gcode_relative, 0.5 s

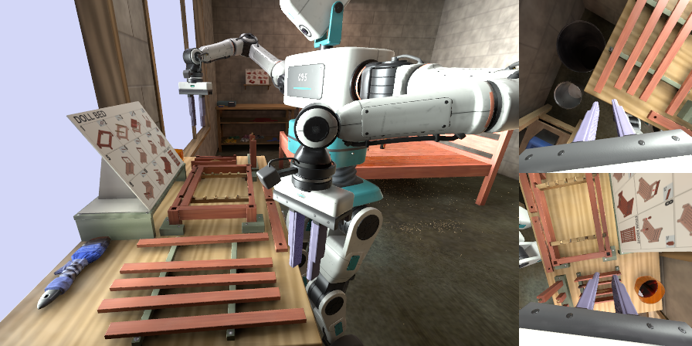R 418 -381 253, 0 0 -100, 80 -60 0, 30. L 367 390 106, 0 1 -100, 29 -96 -1, 31. Base. Camera 583 684 425, -37 -86 -36, -92 39 1

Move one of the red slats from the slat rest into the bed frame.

T1 G91 G1 X2.1 Y1.6 Z0.6
T2 G91 G1 X-1.3 Y1.7 Z-0.1
M100 (base) 8.5 -0.2 -4.2
